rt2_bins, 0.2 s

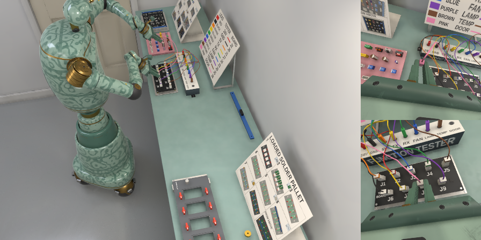R 459 85 67, 69 -1 -72, 0 -100 1, 15. L 516 310 169, 70 2 -72, 1 -100 -2, 11. Base. Camera 373 -1626 1448, 8 68 -73, 98 -17 -5

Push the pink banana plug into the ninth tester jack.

0 128 127 127 128 128 128 255 128 128 128 128 128 128 255 128 128 128
